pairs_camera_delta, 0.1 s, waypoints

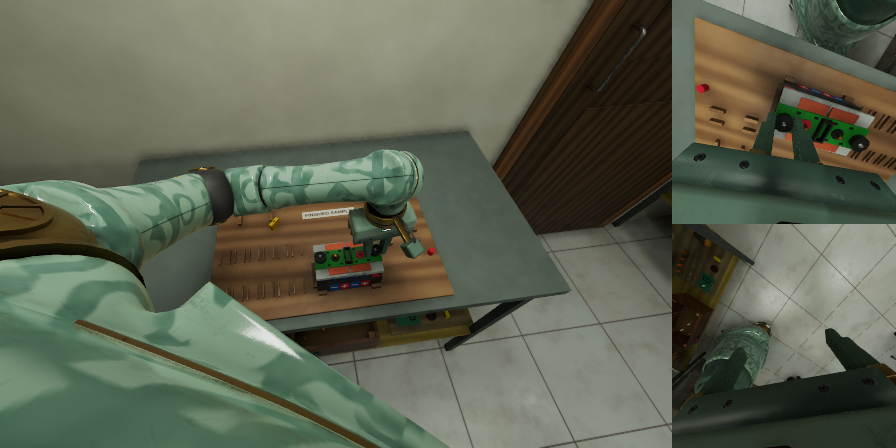R 526 310 348, 0 58 82, 84 44 -31, 110. L 81 51 583, 0 57 82, -97 18 -13, 23. Base. Head 32 55. Camera 608, 0 -58 -82

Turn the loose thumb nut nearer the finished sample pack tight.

R: position x=+0 y=+1 z=+0 | L: position x=+0 y=+0 z=+0 rotation rx=+0.0 ry=+9.4 rz=+13.4 grip=-23 | base forward=+0 left=+0 turn_left=+0.0
